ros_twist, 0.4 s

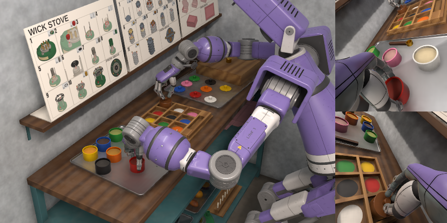R 606 -29 68, 0 0 -100, 71 71 0, 13, tips 15 31 124, 23 59 125, 6 58 125, -10 42 56. L 491 396 37, 0 0 -100, -68 73 0, 51, tips 15 -13 124, 24 -78 125, 7 -78 126, -10 -40 66. Base. Camera -150 1377 924, 40 -76 -51, -88 -47 1

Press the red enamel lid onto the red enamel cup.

right_twist: {linear: {x: -0.054, y: -0.137, z: 0.030}, angular: {x: 0.00, y: 0.00, z: 0.00}}
right_gripper: {position: 0.019}
right_thumb: {thumb_x: 0.000, thumb_y: -0.003, thumb_z: 0.000}
right_index: {index_x: 0.000, index_y: 0.005, index_z: 0.000}
right_middle: {middle_x: 0.000, middle_y: 0.010, middle_z: 0.000}
right_ring: {ring_x: 0.000, ring_y: -0.003, ring_z: 0.011}
left_twist: {linear: {x: 0.014, y: -0.041, z: 0.080}, angular: {x: 0.00, y: 0.00, z: 0.00}}
left_gripper: {position: 0.034}
left_thumb: {thumb_x: 0.002, thumb_y: -0.038, thumb_z: -0.007}
left_index: {index_x: -0.003, index_y: 0.018, index_z: -0.002}
left_middle: {middle_x: 0.000, middle_y: 0.017, middle_z: -0.005}
left_ring: {ring_x: 0.000, ring_y: 0.000, ring_z: -0.010}
cmd_vel: {linear: {x: 0.000, y: 0.000}, angular: {z: 0.000}}
